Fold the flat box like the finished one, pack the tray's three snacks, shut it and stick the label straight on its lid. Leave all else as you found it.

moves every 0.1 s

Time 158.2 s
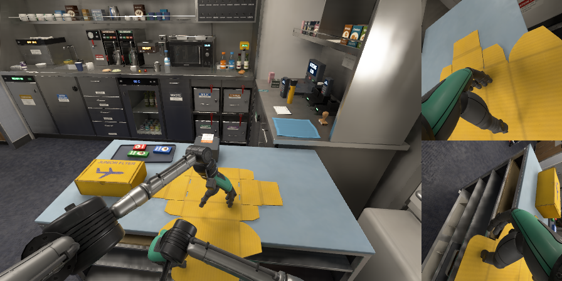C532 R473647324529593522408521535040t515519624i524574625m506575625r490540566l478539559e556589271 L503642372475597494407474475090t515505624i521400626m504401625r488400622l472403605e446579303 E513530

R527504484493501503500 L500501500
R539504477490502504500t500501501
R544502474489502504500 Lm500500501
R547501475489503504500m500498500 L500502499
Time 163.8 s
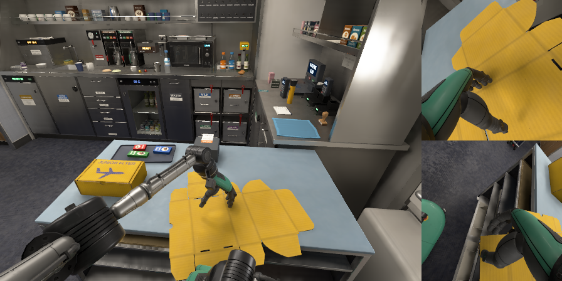C532 R499647297521598499409520535040t515519624i524574625m507574626r490541566l478539559e585593257 L503642372475597494406474476091t515505624i521400626m505399626r488400622l472403605e446579303 E513530

R556500491487503505500
R557499495487503505500 Lm499502500
R558500499487503504500
R558500502487503504500
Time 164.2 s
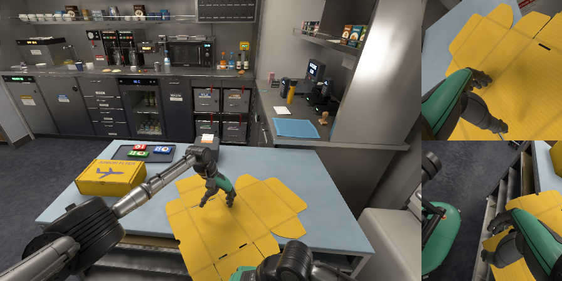C532 R521647295514597481409520535040t515519624i524574625m507574626r490541566l478539559e601586247 L503642372475597494406474476090t515505624i521400626m504401625r488400622l472403605e446579303 E513530

R557500506489502503500e526479487
R556500510
R555499514
R555500516
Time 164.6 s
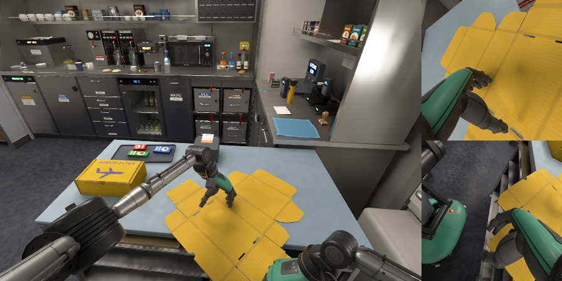C532 R544647299512596474409521535040t515519624i524574625m507574626r490541566l478539559e611579242 L503642372475597494406474476090t515505624i521400626m504401625r488400622l472403605e446579303 E513530

R554500520
R552500524 Lm500499500
R549499529
R547499532500500500500
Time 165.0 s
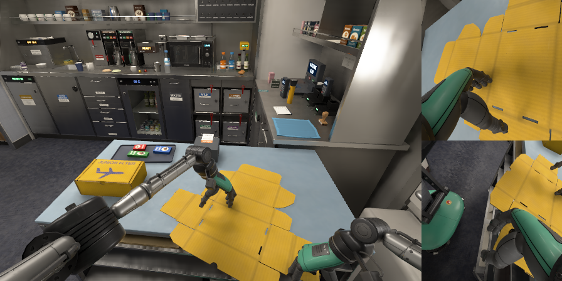C532 R565647309511596474409521535040t515519624i524574625m507574626r490541566l478539559e613575241 L503642372475597494406474476090t515505624i521400626m504401625r488400622l472403605e446579303 E513530

R544500535
R542500539
R536500536
R527500530
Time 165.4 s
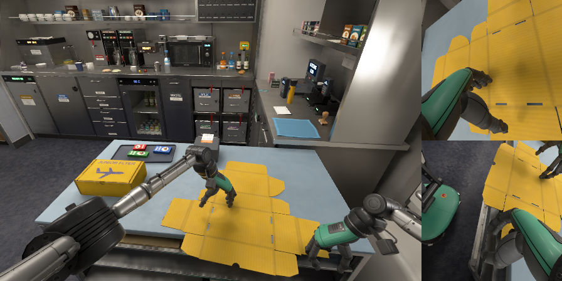C532 R581647323511596474408520535040t515519624i524574625m507574626r490541566l478539559e609575250 L503642372475597494406474476090t515505624i521400626m504401625r488400622l472403605e446579303 E513530

R516500520
R507499510m499500499
hold
R500500500 Lm501499501
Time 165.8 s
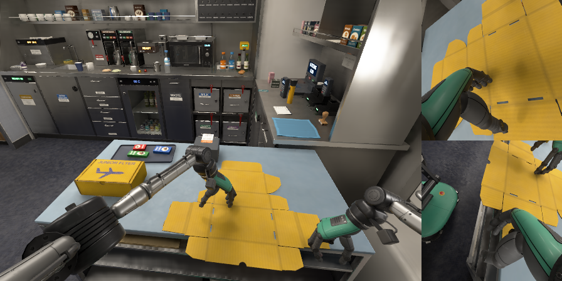C532 R584647327512596474409521535040t515519624i524574625m506574625r490541566l478539559e606575255 L503642372475597494407474476090t515505624i521400626m503401625r488400622l472403605e446579303 E513530

Rm500501500
hold
hold
R500493490 L500496499t500505499i500496499m501494500r500495500l500496498
R499486478500501501500t501508499i500497500m500497500r500500499 L499489499m501493500
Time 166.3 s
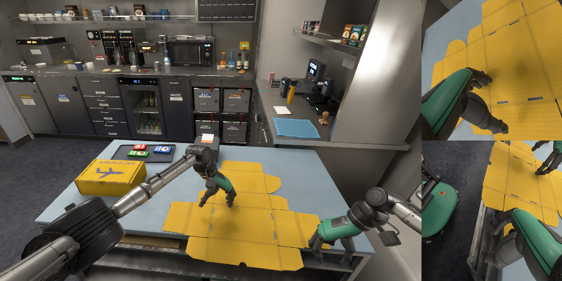C532 R584646326512596474409521535040t515519624i524574625m506575625r490541566l478539559e607575253 L503642372475597493407474476092t515506624i521400625m504399626r488399622l472402605e446579303 E513530

R492481466504504503500t501517497i499492499m500492499r500500497l501501498e530488459 L496480500500500500500l500497499
R482481459508507506500t502527493i499487498m500488497l501501497 L490477501500500499500m500499500
R468489460514512510500t499498500i500500501m500500501r500500501l501500501 L481483504501501498500i500499500l500499500
R456498465519515514500t499488503i501505501l500500502 L473493506501501497500m499501500l500498499
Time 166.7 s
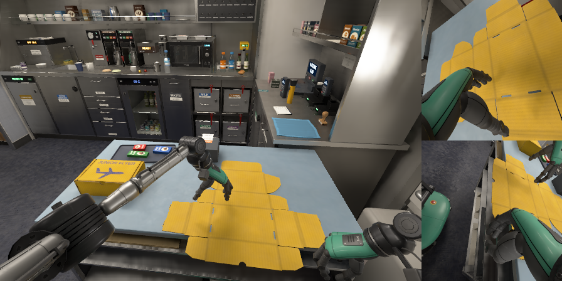C532 R574640311500599487412506548017t516535621i523567625m506567624r490540565l479539558e618570234 L498634373476597495406476477096t515510623i521396625m505395626r487395622l472398604e441578304 E513530

R449505470521518516500i501507501l500500502 L468500508500501497500
R450506473521518516500 L468501508500501497500
R457506477518515515500 L473501507500501497500
R465506480516513512500 L478501505501501498500
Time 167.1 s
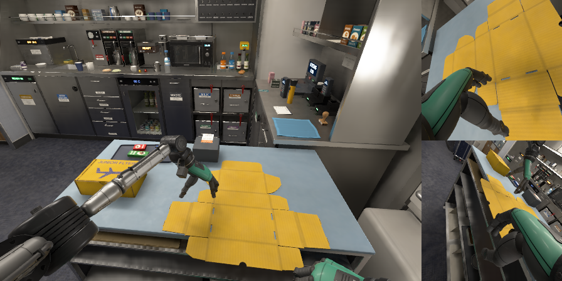C532 R556642302482597513425477563034t515523625i524571625m506571625r490541566l479539559e623566216 L487634375480598495405479477096t515510624i521396625m504395626r487395622l472397603e434578302 E513530

R469506483514512510500 L481501505501501498500
R469505484512510510500 L483501505
R470503486511508509500e481532467 L484501504500501498500
R475504486510508507500 L485500503
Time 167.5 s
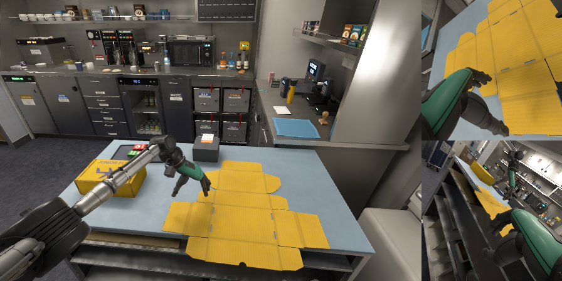C532 R544643296472590533439457567034t515523625i524571625m506571625r490541566l479539559e619572207 L480635377483598496404482479096t515510624i521396625m504395626r487395622l472397603e431578302 E513530

R478505486510508507500 L485500503500501499500
R476506484511509508500 L484500504501501499500
R465508480515513510500 L479501506501501498500
R456510476517516512500 L473501507500501497500
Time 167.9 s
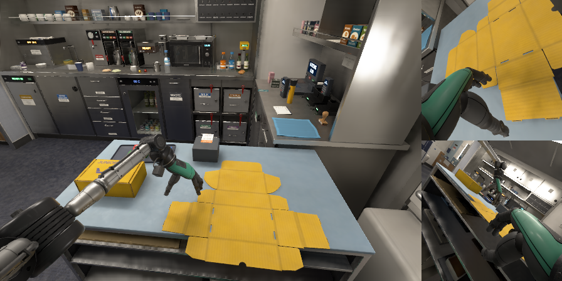C532 R530645290468577555459436565034t515523625i524571625m506571625r490541566l479539559e604585190 L472635379485599497403485480096t515510624i521396625m504395626r487395622l472397603e428578301 E513530

R458508477516514512500 L474500506500501497500
R468505483513510509500 L481500504
R484503492507505505500 L491501502
R495501498
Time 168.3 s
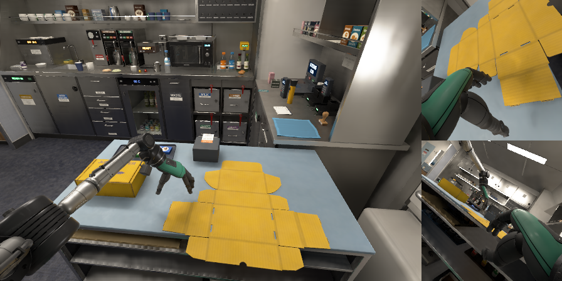C532 R520646285468564570474423558034t515523625i524571625m506571625r490541566l479539559e590593182 L466635381488599497403487481096t515510624i521396625m504395626r487395622l472397603e427577301 E513530

L501500501500500500500
R500500500
hold
hold
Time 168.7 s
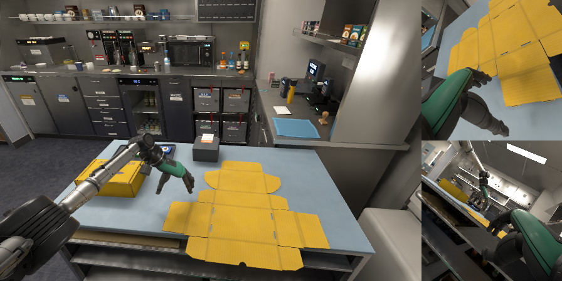C532 R520646285468564570474423559034t515523625i524571625m506571625r490541566l479539559e590593182 L466635381488599497403487481096t515510624i521396625m504395626r487395622l472397603e427576302 E513530

B503501498
B510502494
B520504488
B529506483
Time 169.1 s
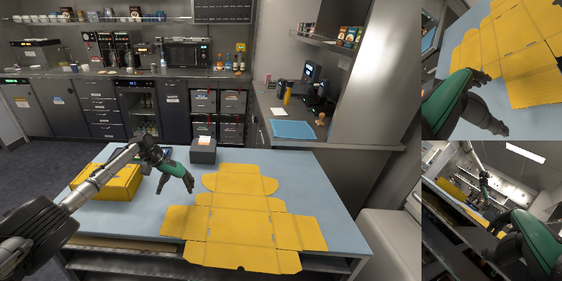C532 R520646286468564570474423558034t515523625i524571625m506571625r490541566l479539559e590593183 L466635382488599498403487481096t515510624i521396625m504395626r487395622l472397603e426577301 E513530

B536508479
L500502503 B539508478
B538508478
B534507480
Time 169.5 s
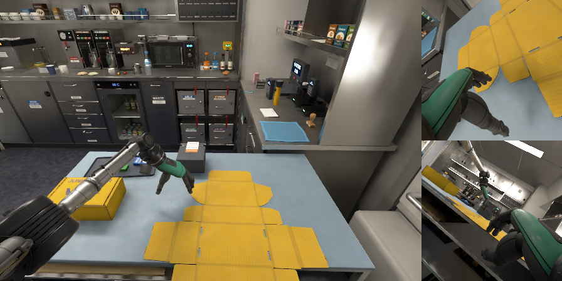C532 R520646285468564569474424559034t515523625i524571625m506571625r490541566l479539559e590593181 L466636381488599497403487481096t515510624i521396625m504395626r487395622l472397603e427576301 E513530

B527506484
B518504489
B508502495
hold
